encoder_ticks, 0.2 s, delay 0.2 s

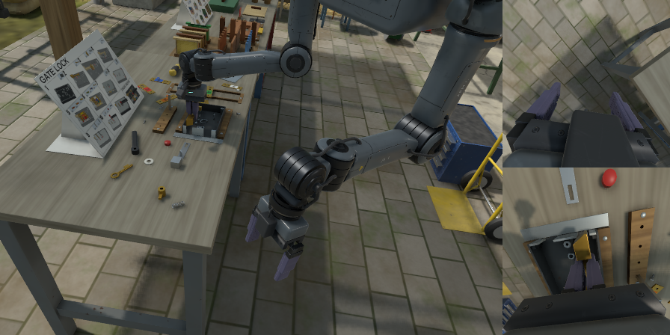R joints -3 -10 39 92 40 -81 49, 272 -453 58, 0 0 -100, 77 -64 0, 10. L joints -5 0 0 106 4 -91 -4, 440 253 179, 18 0 -98, 0 -100 0, 94. Torso joints 700. Base. Camera 743 565 761, -46 -61 -64, -84 54 10
2009,1929,2497,3097,2505,1128,2610,10,1996,2046,2052,3255,2094,1009,1999,94,700,0,0,2048

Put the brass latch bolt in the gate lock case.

2012,1930,2500,3090,2504,1132,2610,0,1996,2046,2052,3255,2094,1009,1999,94,701,0,0,2048
